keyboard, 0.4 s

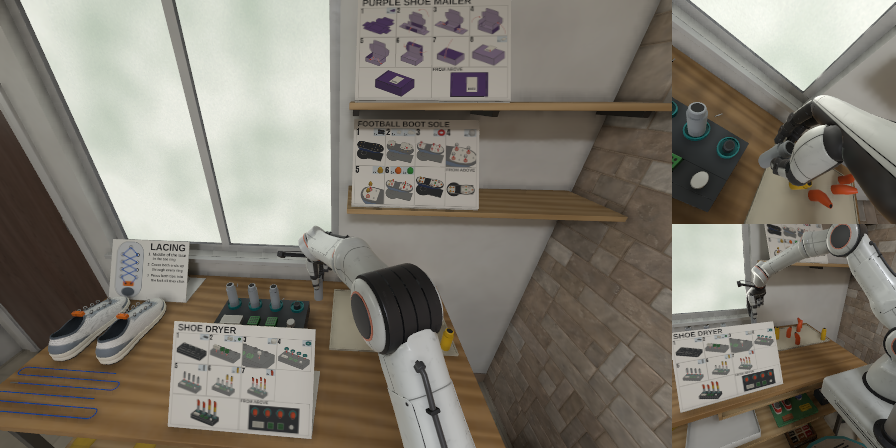R -72 638 746, 0 100 0, 6 0 100, 27, tips 21 41 176, 34 88 178, 9 91 178, -15 61 79, -31 59 72. Base. Camera 853, 0 46 89, 100 0 0

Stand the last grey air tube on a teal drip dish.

> a80 f14 w6 x15
